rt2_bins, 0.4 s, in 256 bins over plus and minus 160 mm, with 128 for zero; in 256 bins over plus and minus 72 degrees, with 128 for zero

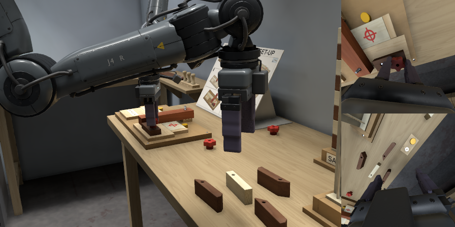R 451 -49 999, 0 0 -100, 0 -100 0, 94. L 55 371 876, 0 0 -100, 25 -97 0, 36. Base. Camera 610 -675 1222, -41 87 -27, 91 41 -6

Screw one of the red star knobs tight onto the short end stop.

0 128 128 128 128 128 128 0 127 128 128 128 128 66 184 128 128 128
